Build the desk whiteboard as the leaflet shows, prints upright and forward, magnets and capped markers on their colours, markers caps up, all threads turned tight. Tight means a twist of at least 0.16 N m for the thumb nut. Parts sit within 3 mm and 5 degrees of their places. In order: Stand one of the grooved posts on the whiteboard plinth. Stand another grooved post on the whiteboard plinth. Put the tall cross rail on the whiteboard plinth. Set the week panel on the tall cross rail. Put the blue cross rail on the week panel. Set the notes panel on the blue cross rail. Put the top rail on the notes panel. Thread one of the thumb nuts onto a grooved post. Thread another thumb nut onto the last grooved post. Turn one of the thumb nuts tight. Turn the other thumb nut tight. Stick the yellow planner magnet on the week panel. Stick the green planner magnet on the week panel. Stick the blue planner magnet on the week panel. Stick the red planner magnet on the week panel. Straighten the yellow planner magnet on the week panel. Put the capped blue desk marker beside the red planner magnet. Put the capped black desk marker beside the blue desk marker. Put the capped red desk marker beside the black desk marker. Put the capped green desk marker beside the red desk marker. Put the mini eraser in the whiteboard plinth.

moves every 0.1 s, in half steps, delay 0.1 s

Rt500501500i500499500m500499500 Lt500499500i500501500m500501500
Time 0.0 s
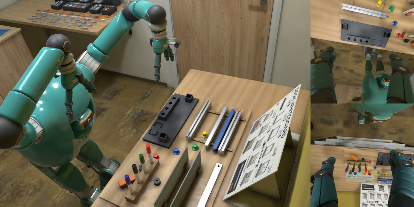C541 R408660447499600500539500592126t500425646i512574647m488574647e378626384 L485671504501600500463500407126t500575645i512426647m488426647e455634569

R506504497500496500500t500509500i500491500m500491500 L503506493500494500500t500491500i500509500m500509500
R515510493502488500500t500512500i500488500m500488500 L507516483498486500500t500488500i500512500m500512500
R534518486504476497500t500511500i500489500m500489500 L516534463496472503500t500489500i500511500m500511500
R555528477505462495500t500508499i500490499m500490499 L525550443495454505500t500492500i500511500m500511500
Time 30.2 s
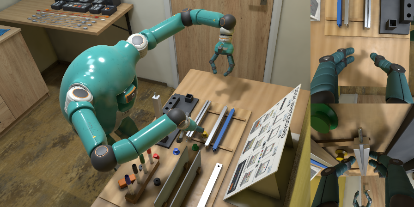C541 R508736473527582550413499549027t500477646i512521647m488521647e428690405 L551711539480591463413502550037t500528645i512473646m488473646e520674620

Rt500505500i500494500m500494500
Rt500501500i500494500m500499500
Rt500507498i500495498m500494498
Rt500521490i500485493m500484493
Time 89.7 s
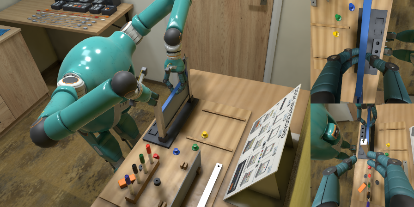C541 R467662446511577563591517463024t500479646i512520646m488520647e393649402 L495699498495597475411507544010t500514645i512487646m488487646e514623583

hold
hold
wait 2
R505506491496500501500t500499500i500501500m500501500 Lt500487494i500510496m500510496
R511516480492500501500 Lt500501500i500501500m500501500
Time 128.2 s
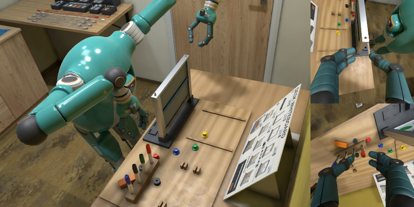C541 R452695435513599496570494572031t500475644i512522646m488522646e378648403 L523664537453578458421484559031t500525645i512476646m488476646e509636621

R471586482489442498500m500504501
R477586483491448497500t500499500i500502500
R484588486491458497500
R494580491495474497500
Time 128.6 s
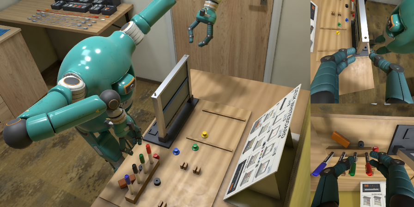C541 R447714432517598495535499594036t500473646i512526647m488526647e369650404 L523664537453578458421484559031t500525645i512476646m488476646e509636621

R501568494498486498500
R506550497
R506530499500498500500
R502514500
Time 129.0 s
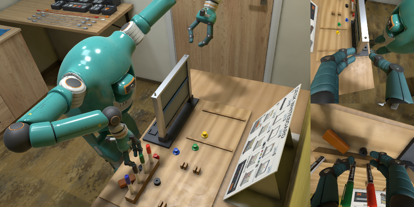C541 R447728431519598495525500597036t500473645i512526646m488526647e370654403 L523664537453578458421484559031t500525645i512476646m488476646e509636621

hold
hold
hold
hold
R502502498m500499500
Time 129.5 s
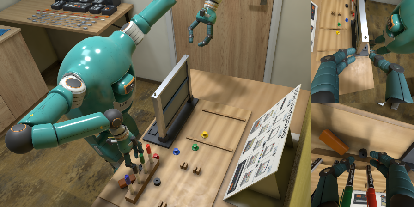C541 R447729431518598495525500597036t500473645i512526646m488526647e370654403 L523664537453578458421484559031t500525645i512476646m488476646e509636621

R504504497t500505499i500496499m500495499
R504510499t500502500i500498500m500498500
R506514499502502500500t500508498i500494499m500494498
R506516499t500499500i500500501m500501500
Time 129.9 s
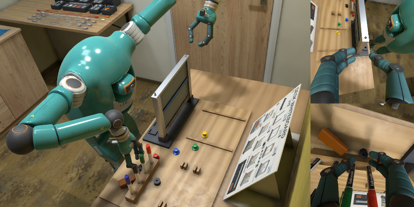C541 R448731430519598496526500597030t500476645i512523646m488523646e371655402 L523664537453578458421484559031t500525645i512476646m488476646e509636621

R506518499t500499501
R504520499500500502500
R504518499i500501500
R504516499
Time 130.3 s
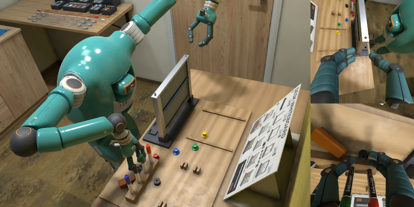C541 R449735430518598496526499597031t500475646i512524647m488524646e374657401 L523664537453578458421484559031t500525645i512476646m488476646e509636621

R502516500
R502512500e504496499
R502506500
hold
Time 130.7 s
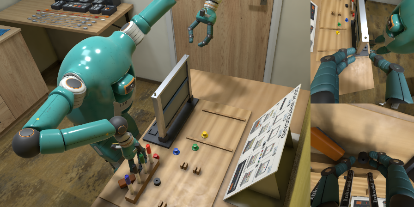C541 R450737430518598496526499597032t500475646i512524647m488524646e375658401 L523664537453578458421484559031t500525645i512476646m488476646e509636621

R500502500
hold
hold
Rt500505500i500496500m500497500
Ri500495500m500496500
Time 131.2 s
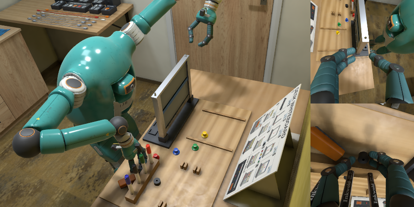C541 R450738430518598496526499597031t500475646i512524647m488524646e375658401 L523664537453578458421484559031t500525645i512476646m488476646e509636621

Rt500506500i500495500m500496500
Rt500506500i500495500m500496500
Rt500506500i500495500m500496500
Rt500502499i500499499m500499500
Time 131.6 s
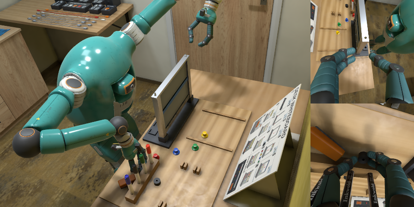C541 R450738430518598496526499597021t500481646i512519647m488520647e375658401 L523664537453578458421484559031t500525645i512476646m488476646e509636621

Rt500507497i500495498m500495499
Rt500513494i500490496m500491497
Rt500516493i500487496m500487496
hold
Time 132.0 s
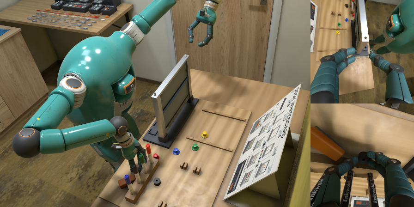C541 R450738430518598496526499597019t500483645i512518646m488520647e375658401 L523664537453578458421484559031t500525645i512476646m488476646e509636621

Rt500515494i500487496m500487495
Ri500488496
hold
R500498500
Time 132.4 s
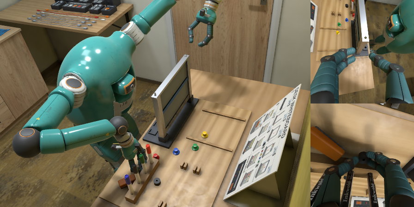C541 R450738430518598496526499597018t500484645i512517646m488519646e375658401 L523664537453578458421484559031t500525645i512476646m488476646e509636621

R500484500
R500464500
R501438508
R505416519
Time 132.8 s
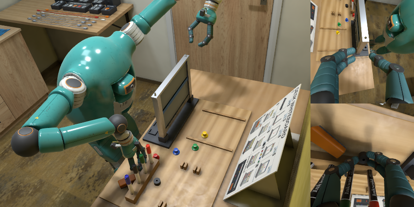C541 R450732430518598496526499597018t500484645i512517646m488519646e374655402 L523664537453578458421484559031t500525645i512476646m488476646e509636621

R510406537
R515406552
R516410560500498500500
R516412562
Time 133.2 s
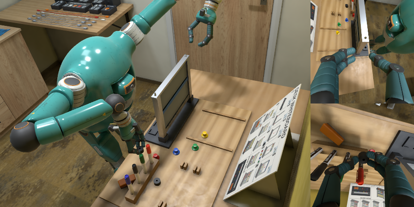C541 R452711439518598496526500597018t500484645i512517646m488519646e380651402 L523664537453578458421484559031t500525645i512476646m488476646e509636621

R519416566500496500500
R521422569500494498500e574470508
R525428579500490498500e585466515
R528438587498484498500e601468524
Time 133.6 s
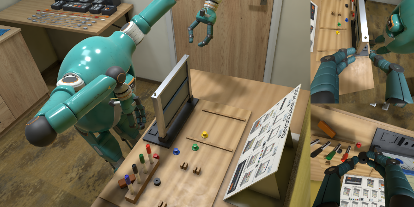C541 R457693454519598495522500598018t500484645i512517646m488519646e397645404 L523664537453578458421484559031t500525645i512476646m488476646e509636621

R529448591496474499500e603466534
R531450592491462495500
R531450592487452494500
R531452590485444494500
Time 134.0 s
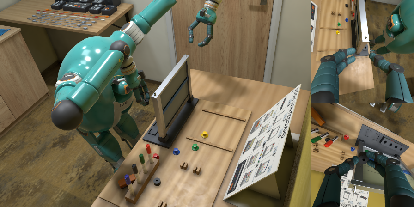C541 R463681474522597494498506600018t500484645i512517646m488519646e420637413 L523664537453578458421484559031t500525645i512476646m488476646e509636621

R530454586483440493500
R530458582483442493500
R533458580483440493500e557470566
R539460577483440493500
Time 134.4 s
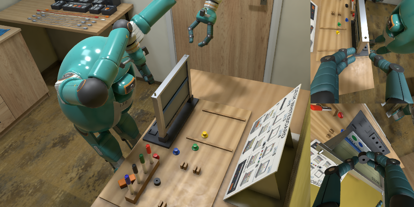C541 R470671493529595493456520587018t500484645i512517646m488519646e436630428 L523664537453578458421484559031t500525645i512476646m488476646e509636621

R547462577483442493500
R557464578481442493500
R568470572481446493500
R578476566483452493500
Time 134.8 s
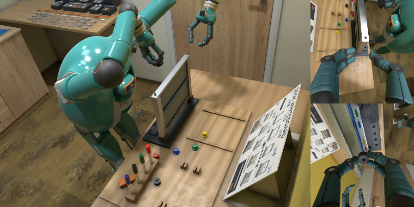C541 R482662510536593494424533555017t500484645i512517646m488519646e448627444 L523664537453578458421484559031t500525645i512476646m488476646e509636621

R587482559485458492500e531496566
R590488552485462492500
R580502542487468494500
R562514532491476493500
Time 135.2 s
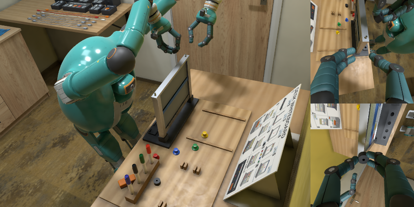C541 R501659523541591495412541525017t500484645i512517646m488519646e455627458 L523664537453578458421484559031t500525645i512476646m488476646e509636621

R535520517495486495500
R511518504
R500510500
hold
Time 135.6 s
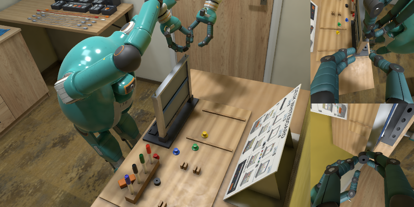C541 R508663526544590496412544516017t500484645i512517646m488519646e457630460 L523664537453578458421484559031t500525645i512476646m488476646e509636621

R500500500t500514495m500487495
hold
hold
R498502500500500502500
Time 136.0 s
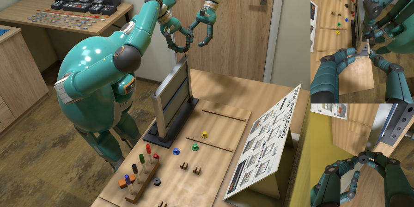C541 R508663526544590496412544516018t500483645i512517646m488519646e457630460 L523664537453578458421484559031t500525645i512476646m488476646e509636621

R498504500
R498506498501502504500
R498508498501502504500
R498510498501500504500
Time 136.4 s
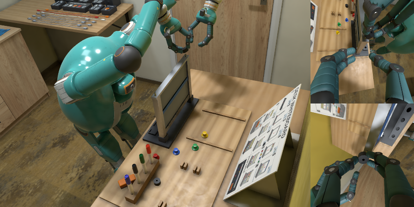C541 R507664526542591496411542517018t500483645i512517646m488518646e457630460 L523664537453578458421484559031t500525645i512476646m488476646e509636621

R496510499499500504500
R498508498
R500506500500500502500
R500506500
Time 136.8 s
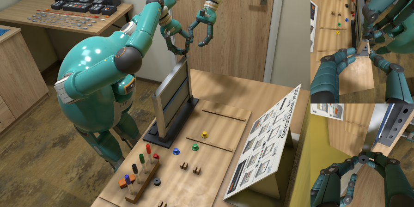C541 R507666526540592496410540517018t500483645i512517646m488518646e458631460 L523664537453578458421484559031t500525645i512476646m488476646e509636621

R500506500
R500506500
R500506500
hold
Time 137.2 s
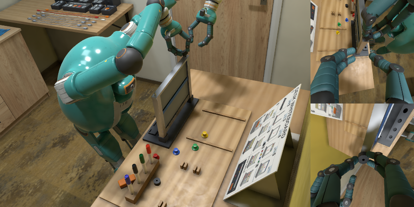C541 R507667526540592496410540517018t500483645i512517646m488518646e458632460 L523664537453578458421484559031t500525645i512476646m488476646e509636621

R500502500
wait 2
R500500500
R500498500500502500500
R502498500
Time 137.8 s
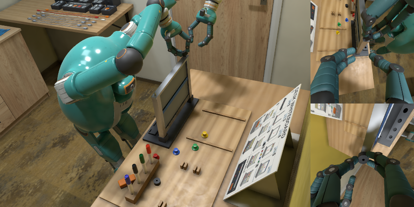C541 R506667526540592496410540517018t500483645i512517646m488518646e458632460 L523664537453578458421484559031t500525645i512476646m488476646e509636621

R504498497
R506500497503500504500
R507502495508500511500
R507502495511500520500
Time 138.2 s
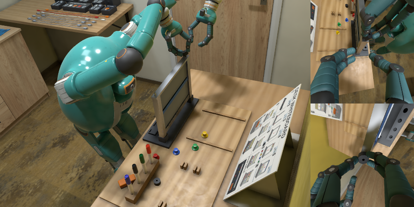C541 R507667526538593497409537518018t500483645i512517646m488518646e458633459 L523664537453578458421484559031t500525645i512476646m488476646e509636621

R507502495514500526500
R508502497517500528500
R508502497517500530500
R507502495517500530500
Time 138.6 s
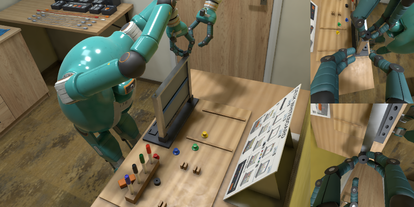C541 R508668525519598509404516521018t500483645i512517646m488518646e461638460 L523664537453578458421484559031t500525645i512476646m488476646e509636621

R507502495517500528500
R504504497512500522500e508510513
R500504500506500513500
R498506500
